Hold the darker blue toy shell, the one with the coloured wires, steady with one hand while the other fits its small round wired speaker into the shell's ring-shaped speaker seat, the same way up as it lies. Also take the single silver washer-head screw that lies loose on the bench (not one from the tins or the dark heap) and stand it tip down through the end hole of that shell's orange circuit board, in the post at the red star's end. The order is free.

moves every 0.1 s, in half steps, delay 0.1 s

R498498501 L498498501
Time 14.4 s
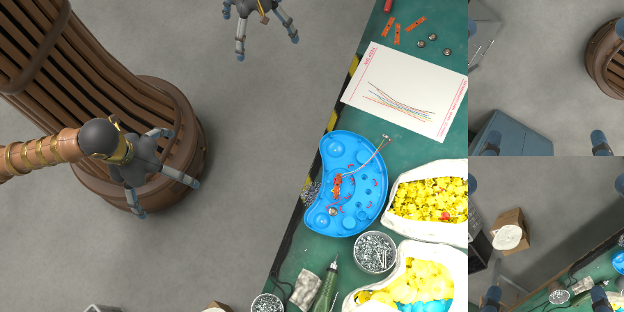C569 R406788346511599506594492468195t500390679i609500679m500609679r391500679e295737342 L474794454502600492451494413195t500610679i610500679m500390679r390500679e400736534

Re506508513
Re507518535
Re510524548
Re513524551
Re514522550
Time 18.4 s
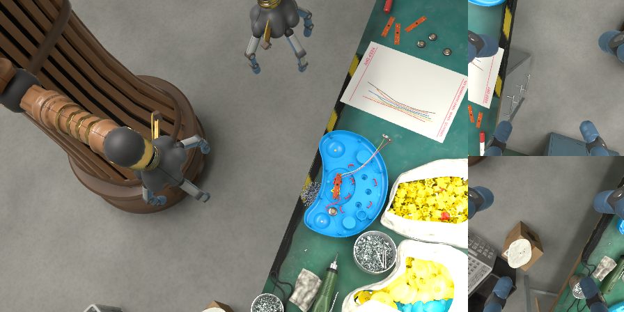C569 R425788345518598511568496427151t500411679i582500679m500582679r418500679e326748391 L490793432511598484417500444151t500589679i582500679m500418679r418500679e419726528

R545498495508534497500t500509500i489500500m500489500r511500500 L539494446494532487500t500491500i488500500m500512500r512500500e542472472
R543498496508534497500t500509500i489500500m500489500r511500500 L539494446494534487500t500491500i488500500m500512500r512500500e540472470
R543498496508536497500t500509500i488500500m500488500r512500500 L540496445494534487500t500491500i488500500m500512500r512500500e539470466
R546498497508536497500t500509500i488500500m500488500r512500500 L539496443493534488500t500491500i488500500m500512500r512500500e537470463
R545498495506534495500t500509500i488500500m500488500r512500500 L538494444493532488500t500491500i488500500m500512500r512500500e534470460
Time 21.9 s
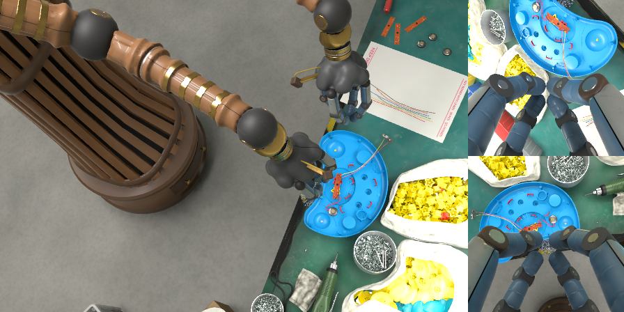C569 R506788337541591488409538482018t500481679i519500679m500519679r481500679e389713402 L528791380514588455414533539010t500515679i515500678m500485679r485500679e446697481

hold
hold
R494498499 L494494502
R492498499 L491492502
hold
hold
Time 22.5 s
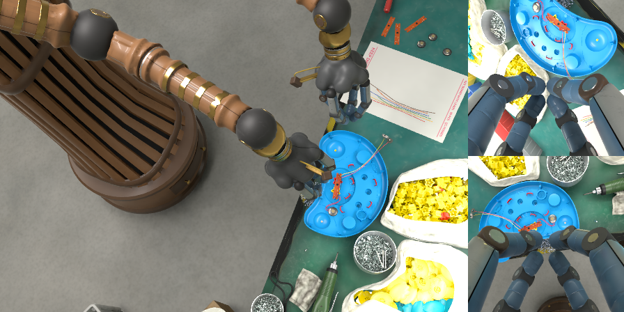C569 R506788337541591488409538482018t500481679i519500679m500519679r481500679e389714402 L528790380514588455414533539010t500515679i515500678m500485679r485500679e446697482

L494498502
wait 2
L496496501
R497496500
Re511496494 Le502496486
hold
Re511502494 Le503504490
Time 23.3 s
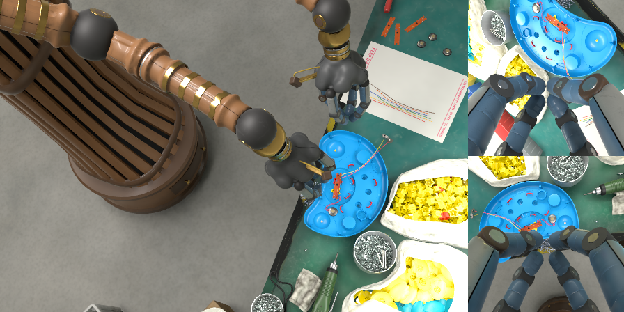C569 R506788337541591488409538482018t500481679i519500679m500519679r481500679e389714403 L528791380514588455414533539010t500515679i515500678m500485679r485500679e446698483

Re511506494 Le504506492
Re508508494 Le504508492
R497496500e509506493 Le504508492
Re511508494 L494494499e504510492
Re510512497 Le505512493
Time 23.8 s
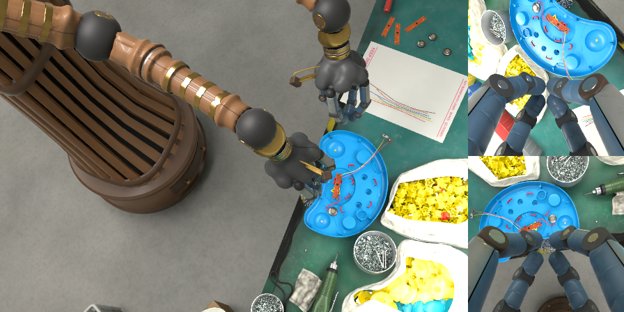C569 R506788337541591488409538482018t500481679i519500679m500519679r481500679e389717403 L528790380514588455414533539010t500515679i515500678m500485679r485500679e447701485

Re510514497 Le506514495
Re512514496 Le506516495
Re512514496 Le506518495
Re512516496 Le506518495
Re512518496 Le508518497
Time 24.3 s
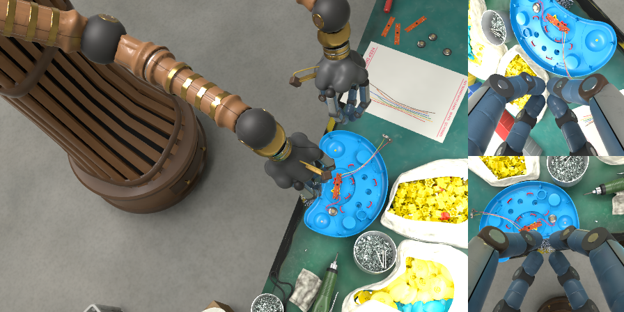C569 R506788337541591488409538482018t500481679i519500679m500519679r481500679e390723405 L528790380514588455414533539010t500515679i515500678m500485679r485500679e449706489

Re513520497 Le508520497
Re513522497 Le508522497
Re513522497 Le509522495
R497496500e515522496 Le509522495
Re515522496 Le509522495
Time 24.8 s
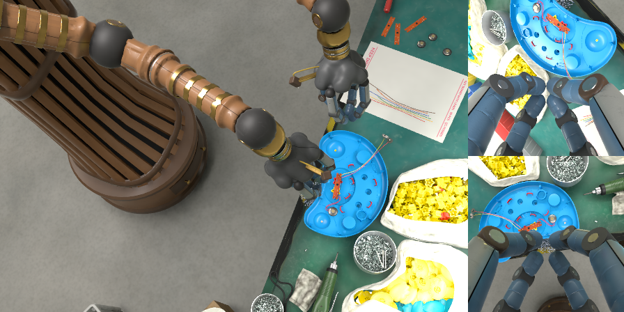C569 R505788337541591488409538482018t500481679i519500679m500519679r481500679e392733407 L527790380514588455414533539010t500515679i515500678m500485679r485500679e451715493

Re515522496 Le509522495
Re515522496 Le508522494
Re515520496 Le508522494
Re515520496 Le508522494
Re515520496 Le508522494
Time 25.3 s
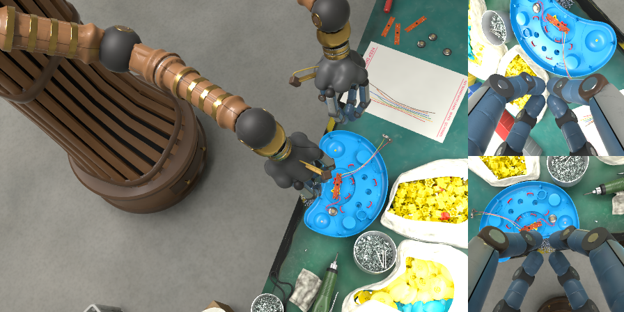C569 R506788337541591488409538482018t500481679i519500679m500519679r481500679e394739408 L527790380514588455414533539010t500515679i515500678m500485679r485500679e453720495

Re516520495 L497496500e508522494
Re516520495 Le508522494
Re516520495 Le508522491
Re516520495 Le508520491
Re515520493 Le508520491
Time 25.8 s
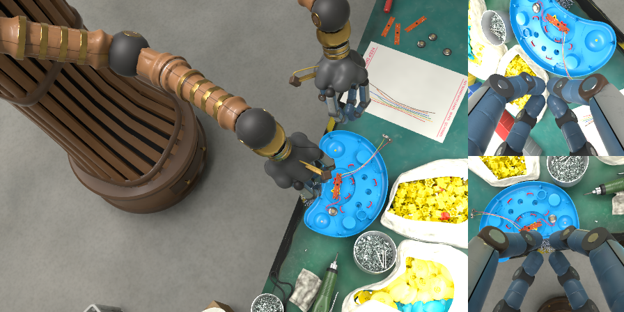C569 R506788337541591488409538482018t500481679i519500679m500519679r481500679e397748409 L528790381514588455414533539010t500515679i515500678m500485679r485500679e456728497

Re515520493 Le507520492
Re515518493 Le507520492
Re515518493 Le508520491
Re515518493 Le508520491
Re515518493 Le507520489
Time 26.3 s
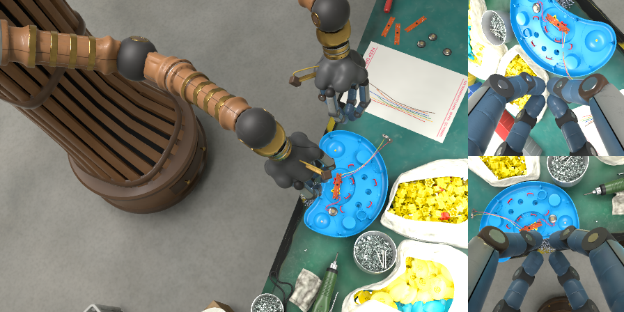C569 R506788337541591488409538482018t500481679i519500679m500519679r481500679e400754410 L527790380514588455414533539010t500515679i515500678m500485679r485500679e458735498

Re515516493 Le507520489
Re515516493 Le507520489
Re515518493 Le507520489
Re515518493 Le507520489
Re514518492 Le507520489
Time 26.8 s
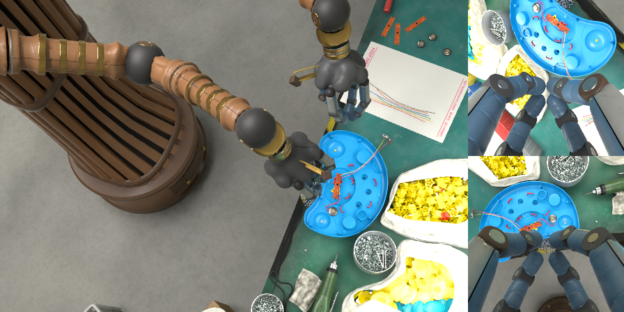C569 R506788337541591488409538482018t500481679i519500679m500519679r481500679e402759410 L527790381514588455414533539010t500515679i515500678m500485679r485500679e459740499

Re514516492 L497498500e507518489
Re514516492 Le506518488
Re514516492 Le506518488
R496500498e514516492 Le506518488
Re514516492 Le506520488
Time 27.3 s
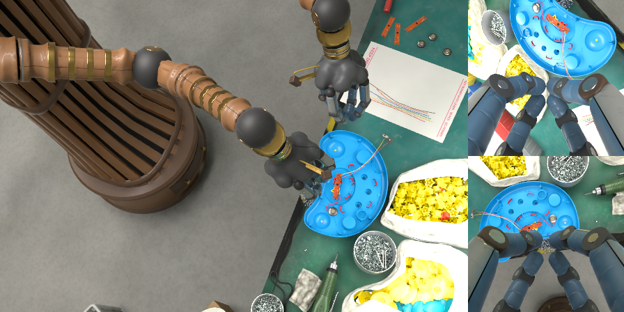C569 R506787337541591488409538482018t500481679i519500679m500519679r481500679e405765410 L528790381514588455414533539010t500515679i515500678m500485679r485500679e461745499

Re514516492 Le506520488
R497500500e513516490 Le506518488
Re511512491 Le503516488
Re509510493 L497498500e503512488
Re508508491 Le503512488
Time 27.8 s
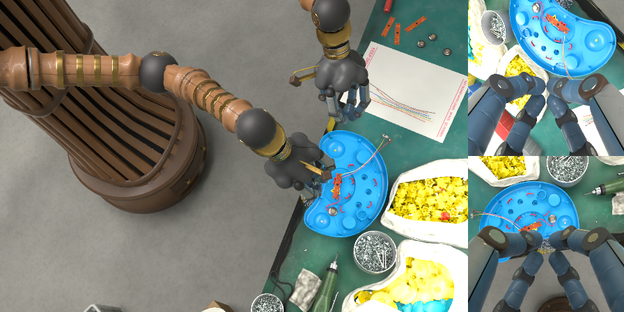C569 R506788337541591488409538482018t500481679i519500679m500519679r481500679e408771409 L528790381514588455414533539010t500515679i515500678m500485679r485500679e463751498

Re508508491 Le503512488
Re508508491 L496500498e503510488
Re507508492 Le501510489
Re507504492 Le501508489
Re507504492 Le501508489
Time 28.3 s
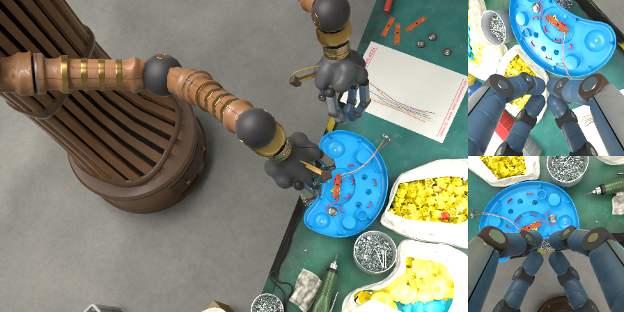C569 R506788337541591488409538482018t500481679i519500679m500519679r481500679e410773409 L528790381514588455414533539010t500515679i515500678m500485679r485500679e463754498

hold
R497500500e504502492 Le500506487
Re504502492
hold
hold
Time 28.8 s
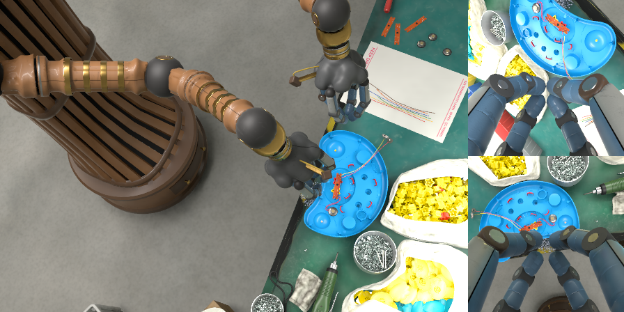C569 R506788337541591488409538482018t500481679i519500679m500519679r481500679e411775408 L527790381514588455414533539010t500515679i515500678m500485679r485500679e463755497

hold
R496500498
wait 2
Re502500493 L497500500e500502490
R497506500e502508493 L497508500e500510490
R497518500e502518493 L497518500e500520490
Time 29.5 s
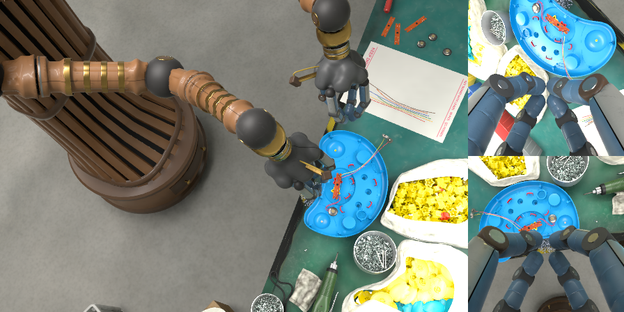C569 R506788337541591488409538482018t500481679i519500679m500519679r481500679e411775408 L527790381514588455414533539010t500515679i515500678m500485679r485500679e464755497

R496530498e502528493 L496528498e500530490
R496540498e501538494 L496538498e500540490
R497550500e501544494 L497548500e498546491
R497548500e501544494 L497548500e498546491
R497540500e502540493 L497540500e498542491
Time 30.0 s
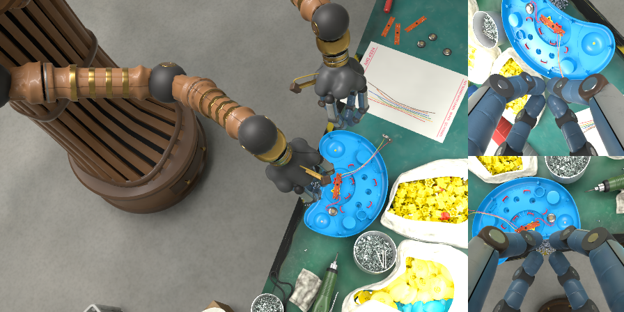C569 R505798337540591488409538482018t500481679i519500679m500519679r481500679e410784408 L527800381514588455414533539010t500515679i515500678m500485679r485500679e463765497

R497536500e502536493 L496536498e500540490
R496538498e502536493 L496538498e500540490
R496540498e502538493 L497540500e500542490
R499540498e502538493 L497540500e498542491
R499536498e502536493 L497536500e500538490
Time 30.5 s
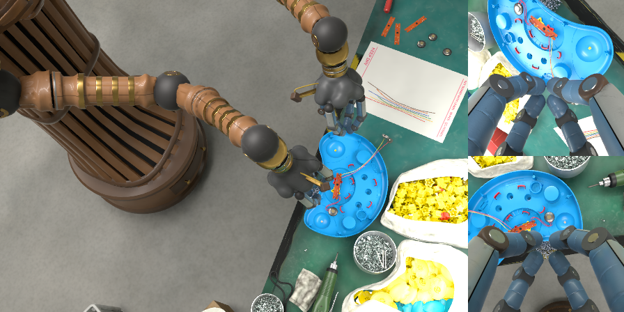C569 R505811337541591488409538482018t500481679i519500679m500519679r481500679e410798408 L527813381514588455414533539010t500515679i515500678m500485679r485500679e463779497

R497534500e502536493 L497536500e500538490
R496536498e501536494 L497536500e500538490
R496534498e501534494 L497532500e500536490
R497532500e503532495 L496530498e501534492
R497538500e503538495 L496538498e501540492
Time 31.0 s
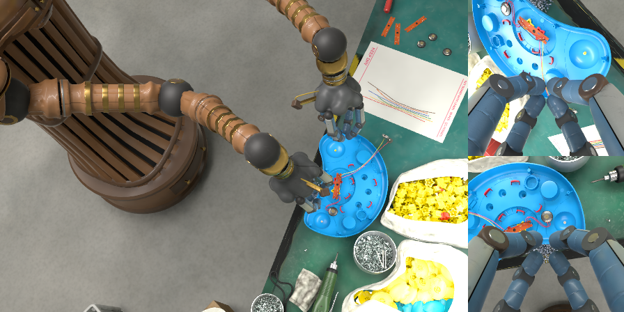C569 R505820337541591488409538482018t500481679i519500679m500519679r481500679e410806408 L528822381514588455414533539010t500515679i515500678m500485679r485500679e463787497

R497542500e501542494 L497542500e498544491
R497538500e502538493 L497536500e498540491
R497526500e505530493 L497526500e501532492
R497514500e505520493 L497514500e501522492
hold
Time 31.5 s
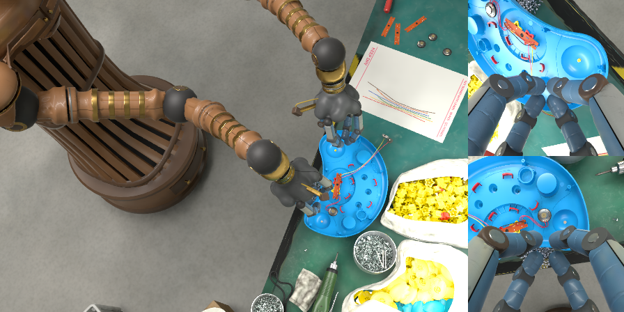C569 R505831337541591488409538482018t500481679i519500679m500519679r481500679e411818408 L527833381514588455414533539010t500515679i515500678m500485679r485500679e464798497

hold
hold
hold
hold
R506504495502496506500 L499512483
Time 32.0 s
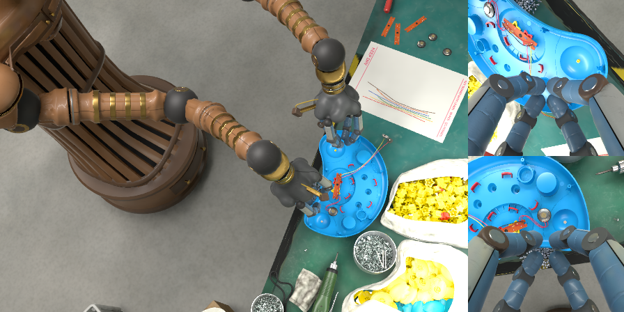C569 R505831337541591488409538482018t500481679i519500679m500519679r481500679e411817408 L527833381514588455414533539010t500515679i515500678m500485679r485500679e464798497

R517508492503492513500 L504526466500498500500
R526514487506486521500 L505538455
R532518485509482524500 L505540455
R530516486507484522500 L504536466
R525512490506486521500 L499526480
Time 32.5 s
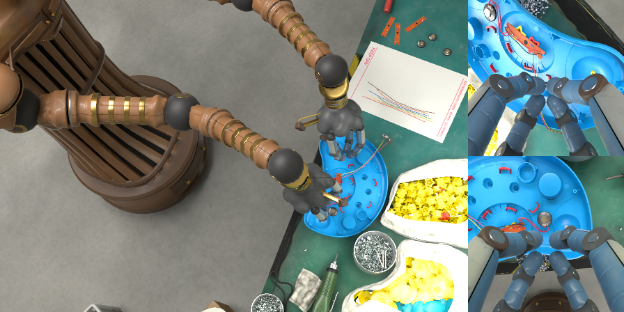C569 R512835334525597496406523473018t500481679i519500679m500519679r481500679e416803392 L529842371513588455414533539010t500515679i515500679m500485679r485500679e462801487

R522510493505486516500 L498520488
R516514495504488512500 L499516493
R513520494505492509500 L499514496
R509524495505494506500 L498510497
R503528498502496503500
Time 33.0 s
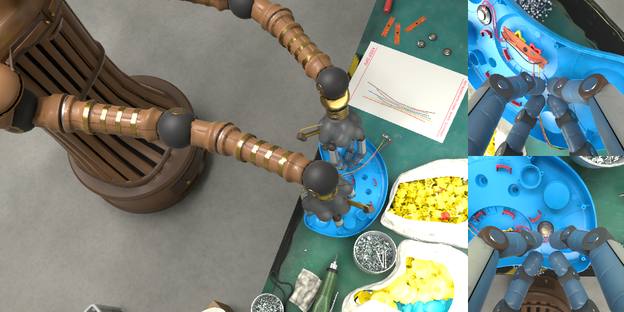C569 R517839333510599502407510465018t500481679i519500679m500519679r481500679e416789376 L530847368514588455414533539010t500515679i515500679m500485679r485500679e461803485

R498530501
R496524501
R494518502
hold
hold
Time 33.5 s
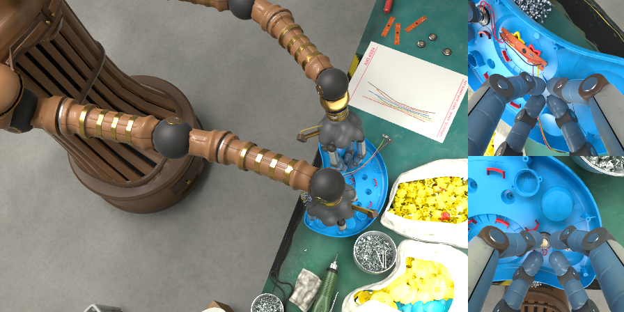C569 R518847332509600503407509463018t500481679i519500679m500519679r481500679e415787370 L530848368514588455414533539010t500515679i515500679m500485679r485500679e461803485

hold
hold
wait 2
L500500500
hold
hold
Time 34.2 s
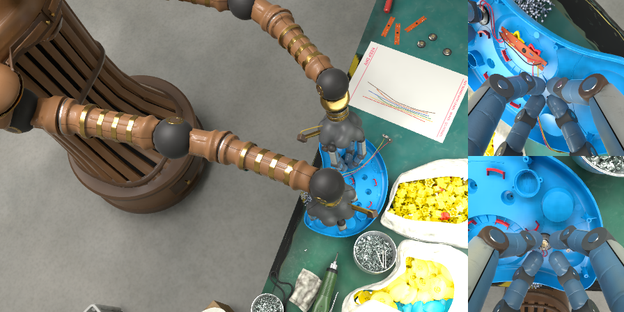C569 R518847332509600503407509463018t500481679i519500679m500519679r481500679e415787370 L530848368514588455414533539010t500515679i515500679m500485679r485500679e461803485

hold
L498500501
L498502501
L497502500
L497502500
L497504500
L498504501
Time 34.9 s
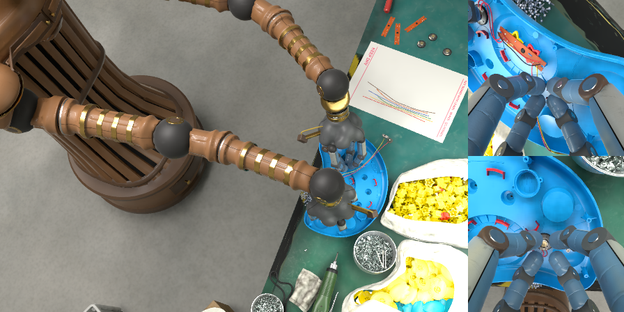C569 R518847332509600503407509463018t500481679i519500679m500519679r481500679e415787370 L530849368514588455414533539010t500515679i515500679m500485679r485500679e461804484

hold
L497502500r499500501
hold
hold
R492504503500498500500 Lr498500502
R491508505 L497502500r497500502
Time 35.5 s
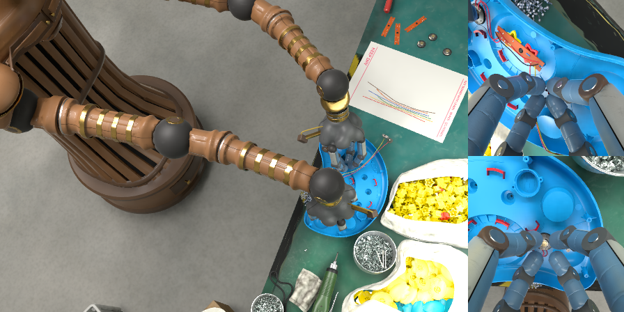C569 R518847332509600503408509463018t500481679i519500679m500519679r481500679e415787370 L530849368514588455414533539010t500515679i515500679m500485679r487500678e461804485

R491512505500500503500
R491514505
R490508500 Lr496501502
R491506505 Lr495501502
hold
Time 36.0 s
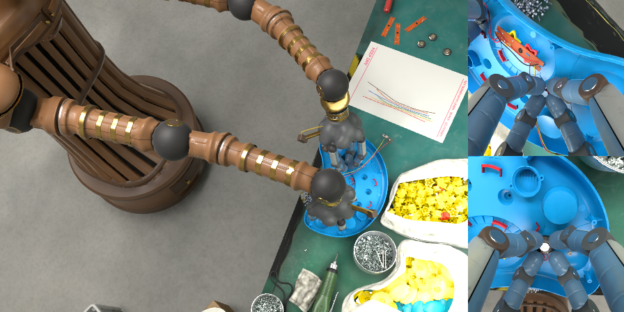C569 R518850333507600503408508463017t500482679i519500679m500519679r481500679e415786368 L530849368514588455414533539010t500515679i515500679m500485679r487500678e461804485

Rt500499500 L496504498r495501503
R491500502 Lr495501503
Lr494501503
hold
R494500502t500503499i495500498m500495498r505500498
R494502502t500508497i488500494m500488494r512500494 Lr493502503
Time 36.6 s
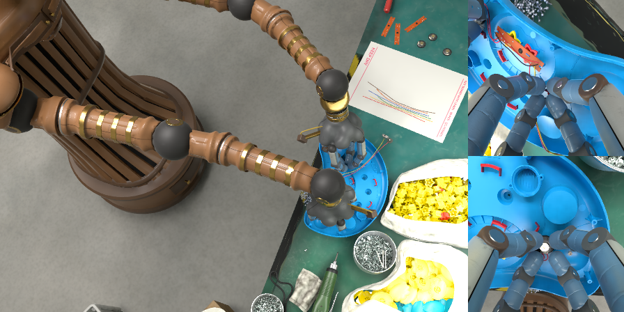C569 R518851333507600503408508463017t500482678i519500679m500519679r481500679e415787368 L530850368514588455414533538010t500515679i515500679m500485679r487499678e461804485

Rt500511493i482500489m500481489r518500489 Lr493502504
Rt500509495i484500491m500484491r516500491 Lr493502504
Rt500493504i502501502m500504502r498501502
Rt500491505i502502501m500503502r499502501 Lr492502504
Rt500496503i496501498m500497499r504502498 Lr492503504
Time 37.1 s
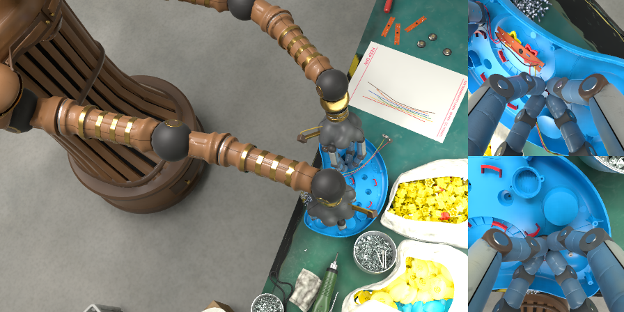C569 R518851333507600503408508463005t500489675i516499678m500514677r484499678e415786368 L530849368514588455414534539010t500515679i515500679m500485679r486499678e461804485

Rt500502499i492500496m500492497r508500496 L499502498
Rt500503498i494500497m500494497r506500497
Rt500502499i495500498m500497498r505500498 L497504500r491502504
Rt500501500i496500498m500498499r504500498
Rt500500501i497500499m500499500r503500499 L497504500
Ri498500499r502500499
hold
Lr491503505
hold
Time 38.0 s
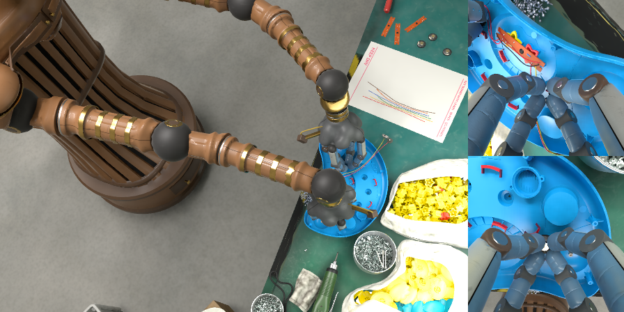C569 R518851333507600503408508463009t500485678i516500678m500513678r484500678e415786368 L530849368514588455414534539010t500515679i515500679m500485679r486500679e461804485

R491498502
R491494502 L497504500
R491490502 Lr490502504
R490486503
R490482503m501500500 L497502500
R490482503
R491486502t500499501i502500501m500502501r498500501
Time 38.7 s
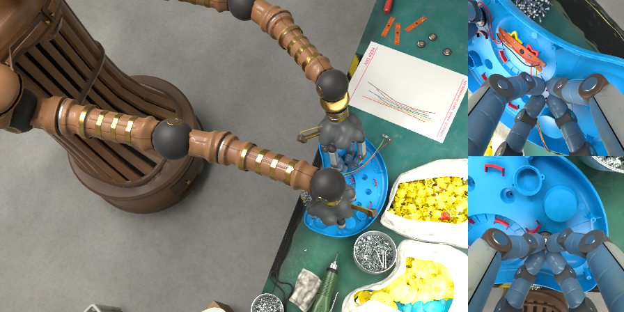C569 R518848333508600503408508463008t500485678i514500677m500513678r486500677e415786370 L530849368514588455414533539010t500515679i515500679m500485679r485500679e461804485

R491494502t500501500i501500500m499500500r499500500 Lr491502504
Rt500501500m500499500r500500501
Ri499500500r501500500 Lr492502504
hold
R493498501500502500500m500501500
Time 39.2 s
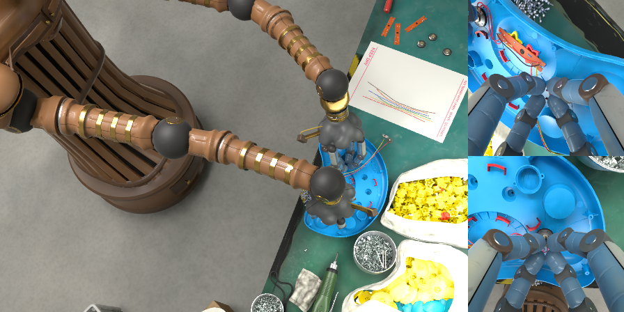C569 R518847333507600503408508463007t500486678i515500678m500512678r485500678e415786370 L530849368514588455414533539010t500515679i515500679m500485679r484501679e461804485

R493500501500504500500t500499500i501500500m500502500r499500500 Lr493501503
R493502501500508500500t500498501i502500501m500504501r498500501
R494504502499510498500
R493502501499512498500
R494504502500514500500 Lr494501503
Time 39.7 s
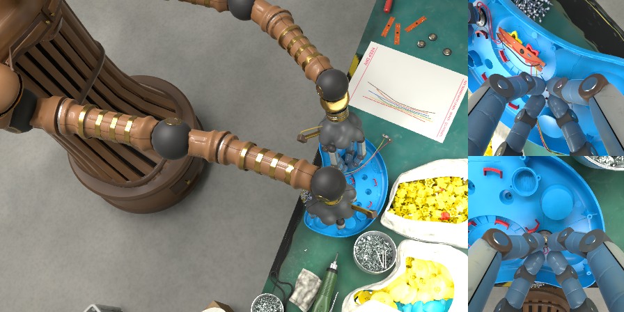C569 R518847333508600502406508468012t500484679i516500678m500516678r484500679e415786369 L530849368514588455414533539010t500515679i515500679m500485679r484501679e461804485

R494504502500514500500
R493502501500510500500
R494502502500506500500 Lr494500503
R493498501499506498500
Lr495500503
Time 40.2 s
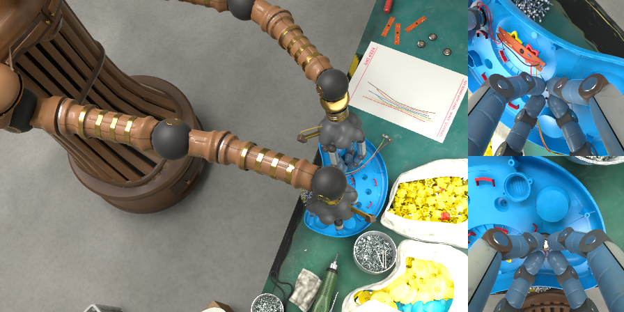C569 R519848333508600501403508478013t500484679i516500679m500516679r484500679e415786370 L530849368514588455414533539010t500515679i515500679m500485679r484501679e461804485

R492500503
hold
L499504498
Lr495500502
hold
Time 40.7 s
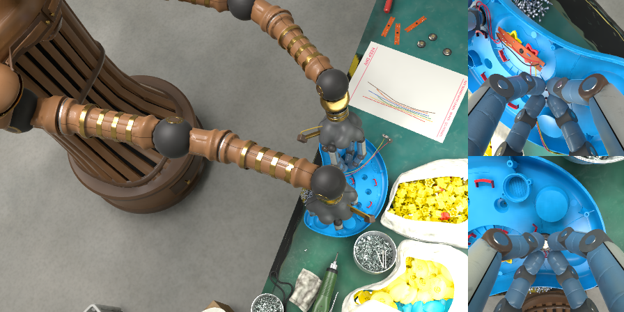C569 R519848333508600501402508479013t500484679i516500679m500516679r484500679e415787370 L530849368514588455414533539010t500515679i515500679m500485679r485501679e461804485

R493500501
R493504501502500499500
R491506502503500500500 Lr494499503
R491506502
R489502499
R486500501500500500500 L497502500
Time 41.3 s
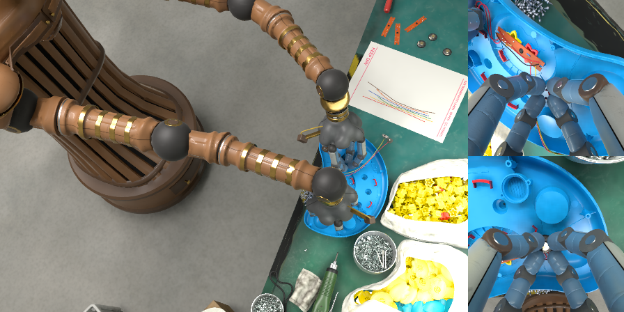C569 R518850332507600502402508479013t500484679i516500679m500516679r484500679e415786368 L530849368514588455414533539010t500515679i515500679m500485679r485501679e461804485

R482500504
R482500504500500503500
R486500501
R487498500
R488500502498500501500 L499504498
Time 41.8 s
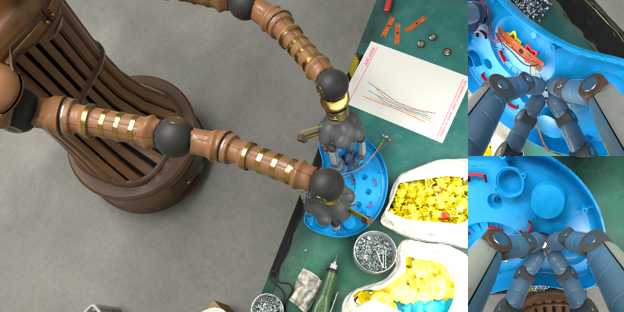C569 R516850332506600502402507480013t500484679i516500679m500516679r484500679e415789371 L530849368514588455414533539010t500515679i515500679m500485679r485500679e461804485

hold
R491500502 Lr495499503
Rt500499499
R494500502
Rt500496500i503500500m500503500r497500500
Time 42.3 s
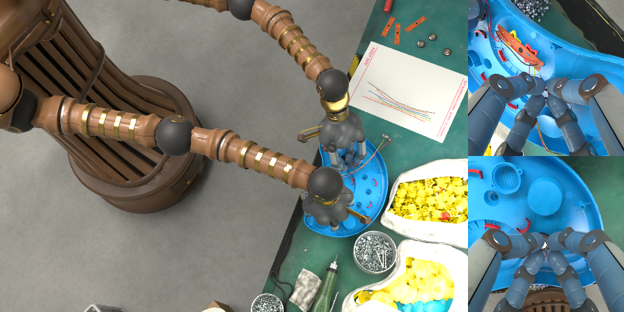C569 R516850333506600501402506480013t500484678i516500679m500516679r484500679e416791373 L530849368514588455414533539010t500515679i515500679m500485679r486500679e461804485

R498498501
R500498503t500498500 Lr494499503
R496496501500500500500
Rt500501500
hold
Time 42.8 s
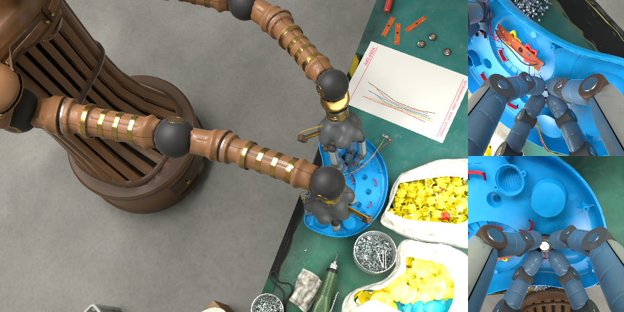C569 R516850333505600501402505479019t500480678i519500679m500519679r481500679e415788371 L530849368514588455414533538010t500515679i515500679m500485679r486500679e461804485

Lr493498503
hold
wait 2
R492500503
hold
hold
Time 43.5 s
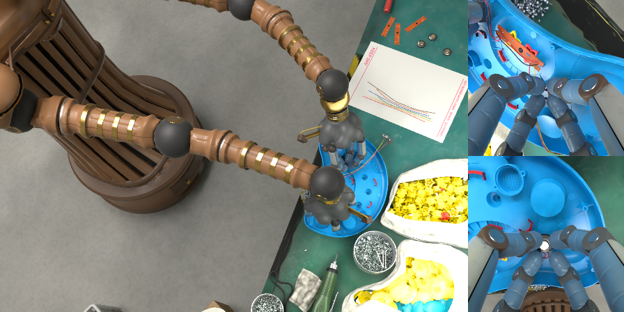C569 R516850333505600501402506479018t500481679i519500679m500519679r481500679e415789372 L530849368514588455414533539010t500515679i515500679m500485679r485500679e461804485

hold
R494498499i499500500m500499500r501500500
Rt500504498i494500497m500494497r507500497
R494498499t500501500i499500500m500499500r501500500
R496498501t500504498i495500497m500494497r506500497
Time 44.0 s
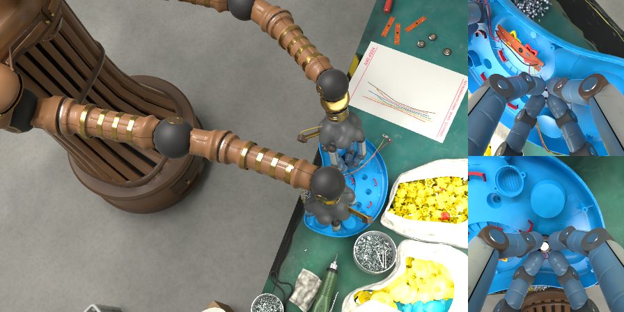C569 R517850333505600501402506479014t500483678i516500677m500516677r484500678e415788371 L530849368514588455414533539010t500515679i515500679m500485679r485500679e461804485

R496500501t500507496i490500494m500489494r510500494
Rt500499501i502500501m500502501r498500501
R493502501
hold
Ri502500502
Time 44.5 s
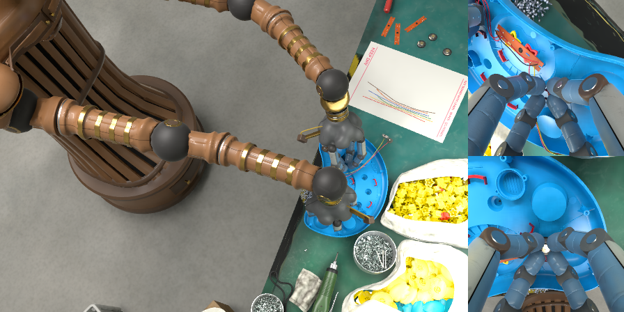C569 R517850332505600501402505479014t500483678i517500678m500516678r484500678e415785367 L530849368514588455414533539010t500515679i515500679m500485679r485500679e461804485

hold
Rr499500501
Rr498500501
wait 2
R490500503
R488502504
Rr498501501
hold
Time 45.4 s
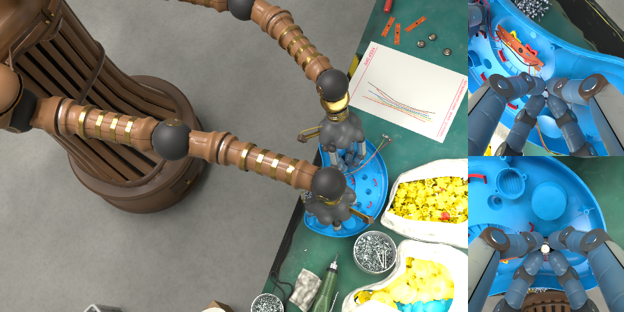C569 R517850333506600501402506479015t500482679i517500679m500517678r483499678e415787370 L530849368514588455414533539010t500515679i515500679m500485679r485500679e461804484

Rr497501502 Lr493498504
hold
hold
hold
Rr500500499
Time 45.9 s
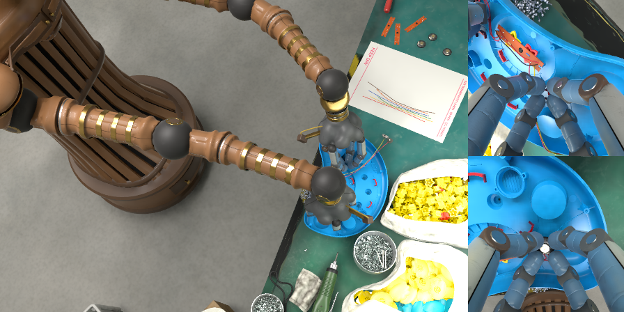C569 R517851333505600501402506479015t500482679i517500679m500517678r481500680e415787369 L530849368514588455414533539010t500515679i515500679m500485679r485500679e461804485

Rr501500499 L498502497
hold
Rt500503500i497500500m500497501r504500500
Rt500501500i497500499m500499500r502500499
Rt500501499m500498499r502500499
Rt500501500i497500499m500498499r502500499 L499504498
R493500501t500502500 Lr494498503
